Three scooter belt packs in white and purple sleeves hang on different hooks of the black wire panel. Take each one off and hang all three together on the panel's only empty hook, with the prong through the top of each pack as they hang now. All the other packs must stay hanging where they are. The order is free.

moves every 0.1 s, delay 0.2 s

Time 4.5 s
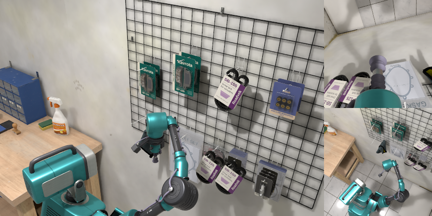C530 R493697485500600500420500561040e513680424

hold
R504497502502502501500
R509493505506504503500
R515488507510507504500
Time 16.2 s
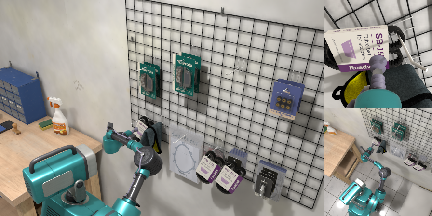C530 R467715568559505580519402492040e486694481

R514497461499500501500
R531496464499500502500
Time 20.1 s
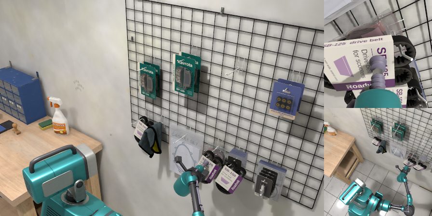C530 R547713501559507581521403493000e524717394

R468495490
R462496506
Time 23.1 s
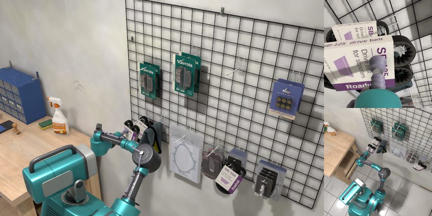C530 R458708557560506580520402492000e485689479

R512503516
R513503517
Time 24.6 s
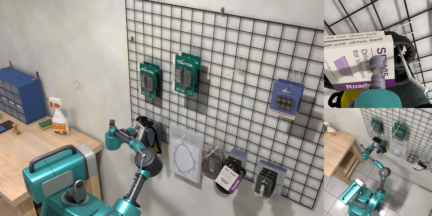C530 R470713573560506580520402492000e486697483

hold
R499500498
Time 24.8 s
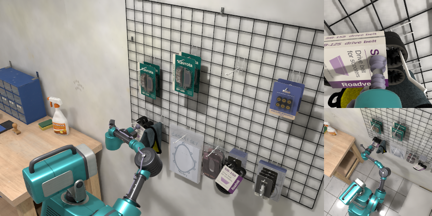C530 R470713573560506580520402492040e486697483

R491500488
R483500476
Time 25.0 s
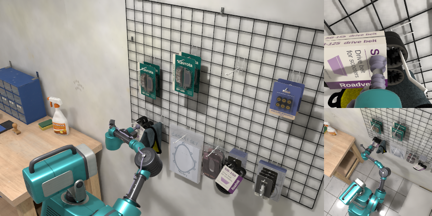C530 R470713573560506580520402492040e486697483

R478499466
R482498460
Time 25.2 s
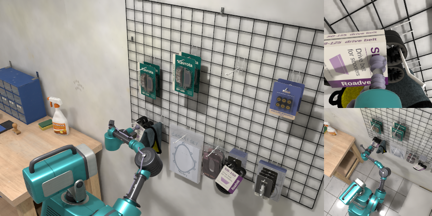C530 R469713571560506580520402492040e486696482

R503497459
R526496460500500501500
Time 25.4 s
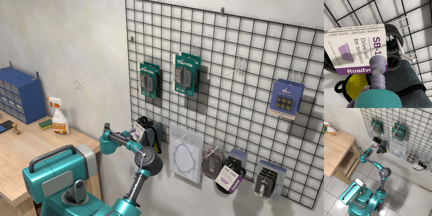C530 R464713564560506580520402492040e487693481

R540496462
R544496464499501501500e538493459
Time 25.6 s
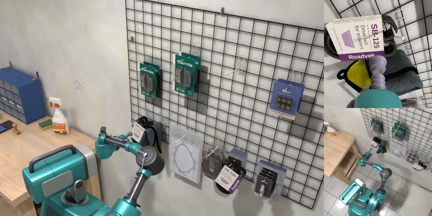C530 R463712555560506580520402492040e490691477

R544497465e536495455
R544497466499500501500
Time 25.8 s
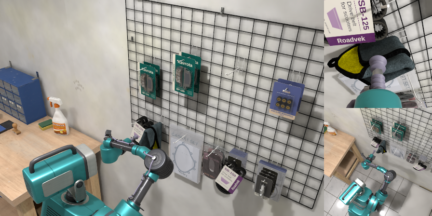C530 R471711546559506580520402492040e499689469

R545498467
R545498467
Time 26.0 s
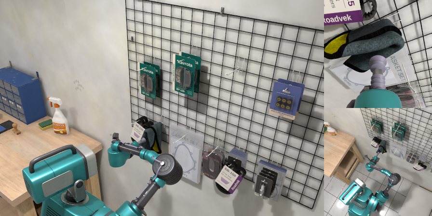C530 R481711539560507580521402493040e506688459

R544499467e525512445
R544500467e521514441
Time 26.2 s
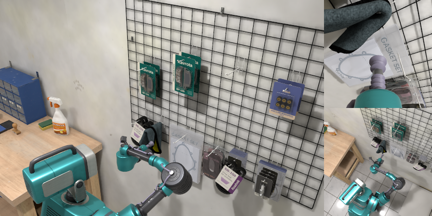C530 R491710531559508580521403493040e514689448

R544500467
R544500467499500501500
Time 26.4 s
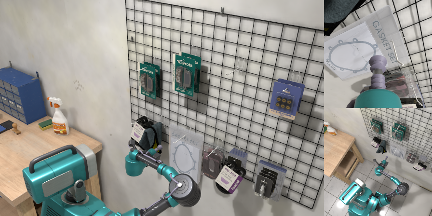C530 R500710524559508580521403493040e520692436

R545501467
R544502467
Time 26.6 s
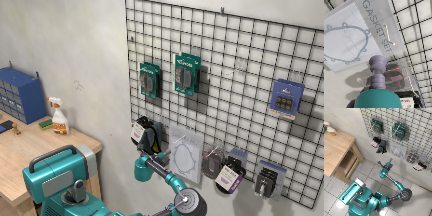C530 R510710516559508580521403493040e523696423

R544502467
R544502467
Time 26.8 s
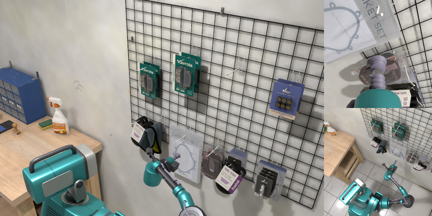C530 R520710509559509580522403494040e525703409

R545503467
R545503467
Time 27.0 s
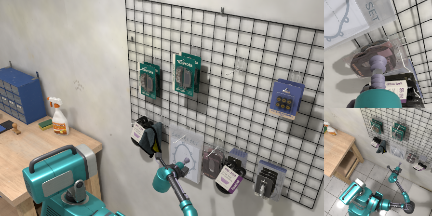C530 R529711501559509580522403494040e524711398

R544503467501500500500
R543504468
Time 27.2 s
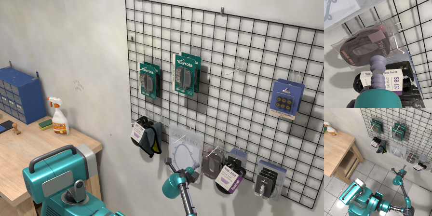C530 R539711494559509580522403494040e522719389

R537503473
R528502480
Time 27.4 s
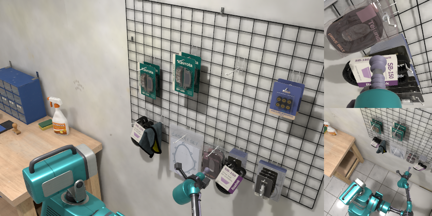C530 R549712486559508580522403494040e519725382

R515501490
hold
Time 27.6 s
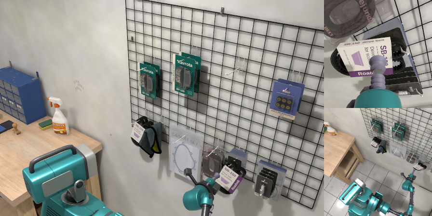C530 R557713480559508580522403493040e516729378

R500500500
hold
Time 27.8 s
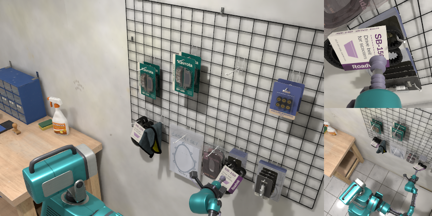C530 R561713477559508580522403493040e515730376

R501501502500499500460
R506503510
R512506518501499499500
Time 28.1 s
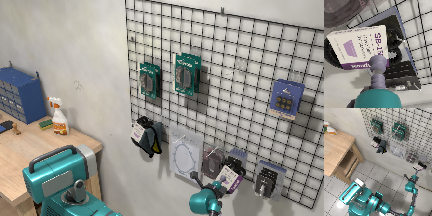C530 R561713477559508580522403493040e515730376

R515506521
R515504520
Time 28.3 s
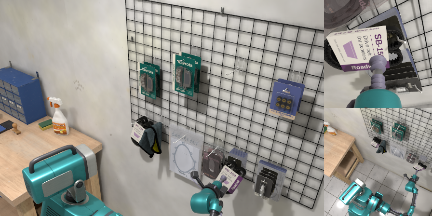C530 R562713479558508581522403494040e516729378

R511502515
R507501510
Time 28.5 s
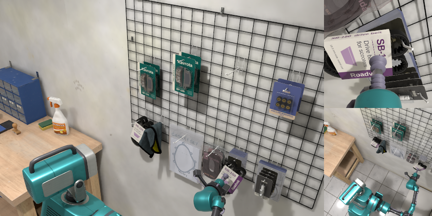C530 R566715484558507581522403493000e519726381

R504500505
hold
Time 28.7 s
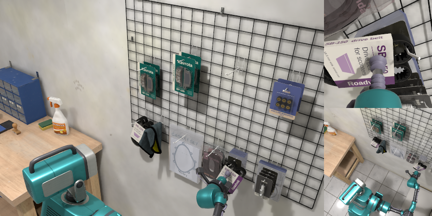C530 R568715487558507581521403493000e520724384

hold
hold
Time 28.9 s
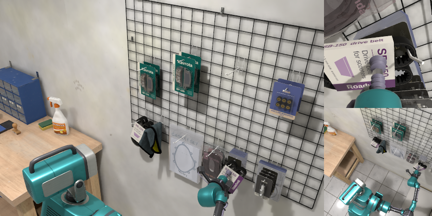C530 R569715489558507581521403493000e521724386

R499496499
R497493496
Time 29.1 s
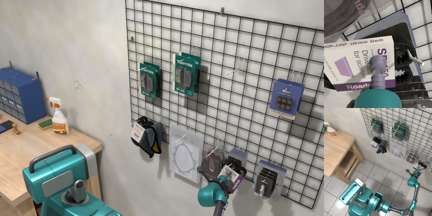C530 R569715489558507581521403493000e521724386

R492492489
R487493482
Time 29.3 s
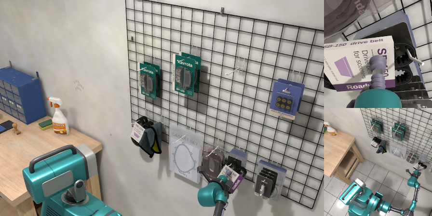C530 R569715489558507581522403493000e521724386

R484493478
R481493479
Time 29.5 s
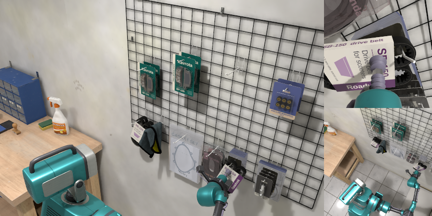C530 R567713487558507581521403493000e520724384

R473495487
R464497498
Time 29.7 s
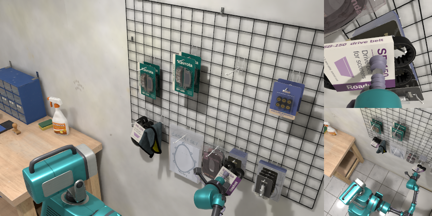C530 R564712482558507581521403493000e518727380

R459498512
R457498524
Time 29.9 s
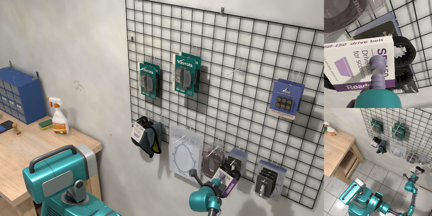C530 R558710478558507581521403493000e515729377

R457498530
R458499531
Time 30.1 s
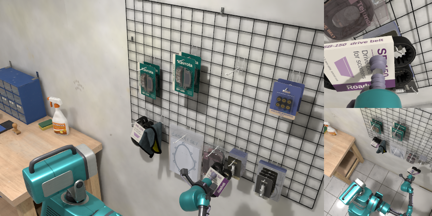C530 R549710481558507581521403493000e516728377

R458498531e514469537
R458498532
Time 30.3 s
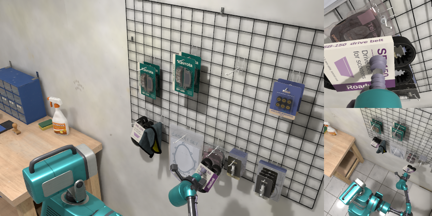C530 R540710487558507581521403493000e519724382

R458498531
R458499532
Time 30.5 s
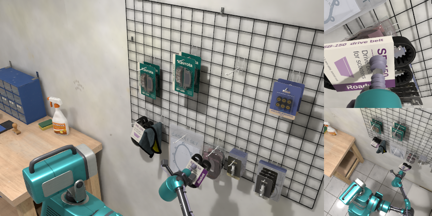C530 R531710494558507581521403493000e523718390

R458499532
R458499531e494469559
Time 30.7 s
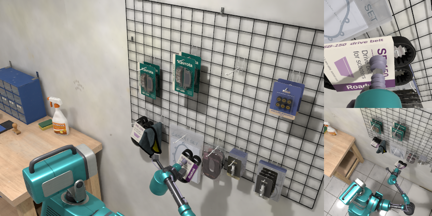C530 R521709501558507581521403493000e525710400

R458499531
R458498531
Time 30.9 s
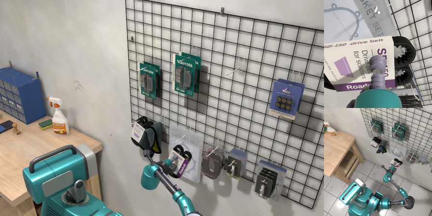C530 R512709508558507581521403493000e526704413

R458499531e477476556
R458498530e472477552
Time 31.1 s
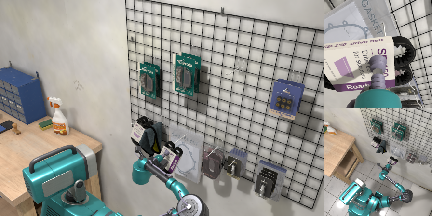C530 R503709515558507581521403493000e524697426

R458498530e469485551
R458500531e469491548
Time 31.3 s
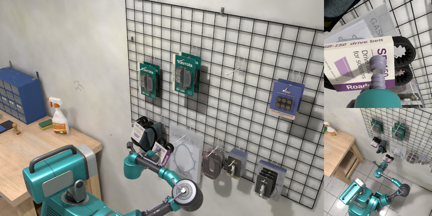C530 R494708522558507581522403493000e519692439

R458500531
R458498530
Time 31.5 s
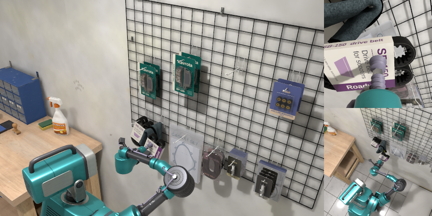C530 R485708529558507581521403493000e513689450

R458499530
R460500530
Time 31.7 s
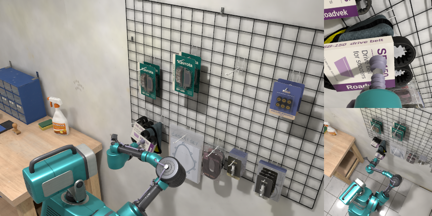C530 R476708536558507581522403493000e505687460

R467499525
R476499519
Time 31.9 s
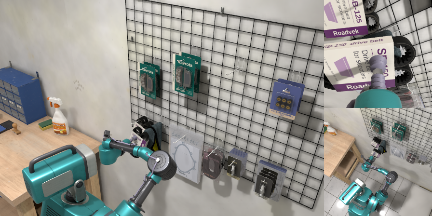C530 R466708543559507581522403493000e497687469

R488499510
R497500503
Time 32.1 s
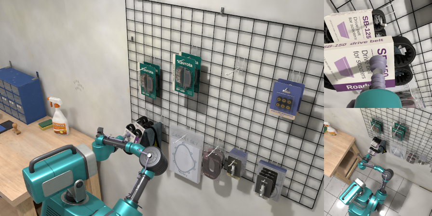C530 R459708549559507581521403493000e490688475

hold
hold
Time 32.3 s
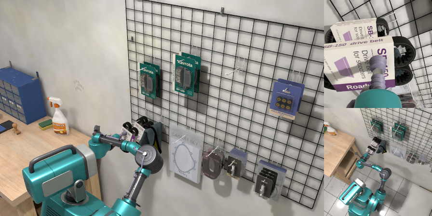C530 R456708552558507581521403493000e487689478

R503500508500501499500
R505500517501501498500
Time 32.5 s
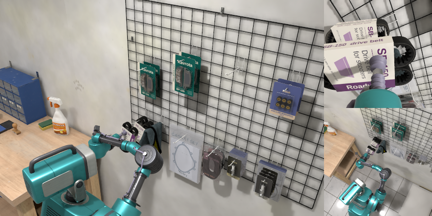C530 R456708552558507581522403493000e487689478

R508501519
R510502516
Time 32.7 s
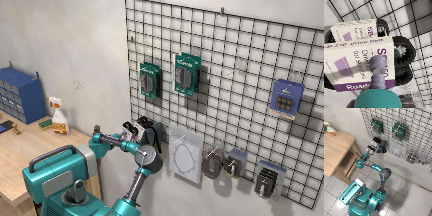C530 R456708553559507581521402493000e487689478

R511503515500500500500
R512504516
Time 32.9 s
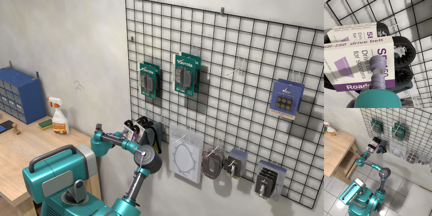C530 R458708557559505580520402492000e486690479

R512504516
R513504516
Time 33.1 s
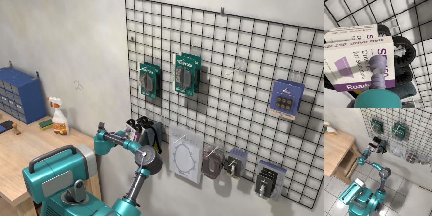C530 R460709561559505580520402492000e486692480

R510506512
R506507508
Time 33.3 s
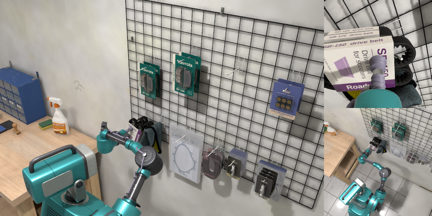C530 R463710564559505580520402492000e487693481

R502505503
R500502501
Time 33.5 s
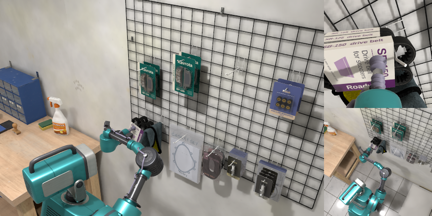C530 R465711567559505580520402492000e487695481

hold
hold
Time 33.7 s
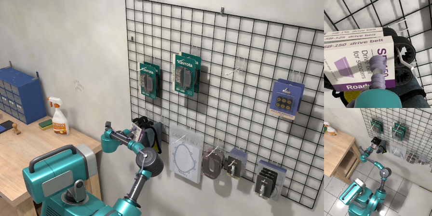C530 R466712568559505580520402492000e487696482

R500500500500500500530
hold
